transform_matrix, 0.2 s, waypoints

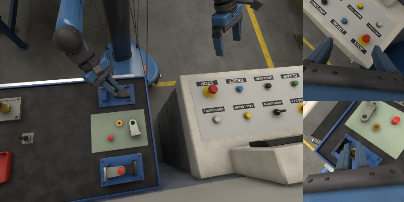R 494 -194 88, 58 34 -74, 51 -86 0, 15. L 511 244 193, 61 22 -76, 34 -94 0, 94. Base. Camera 721 -206 676, -23 20 -95, 39 92 10
right matrix: 0.639 0.508 0.577 0.494 0.378 -0.861 0.340 -0.194 0.670 0.001 -0.743 0.088; gripper: 0.015
left matrix: 0.719 0.340 0.606 0.511 0.259 -0.940 0.220 0.244 0.645 -0.002 -0.765 0.193; gripper: 0.094
base: 0.000 0.000 0.000

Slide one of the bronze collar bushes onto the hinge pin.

right matrix: 0.639 0.510 0.576 0.488 0.379 -0.860 0.342 -0.192 0.670 0.000 -0.743 0.087; gripper: 0.000
left matrix: 0.719 0.340 0.606 0.511 0.259 -0.940 0.221 0.244 0.645 -0.002 -0.765 0.193
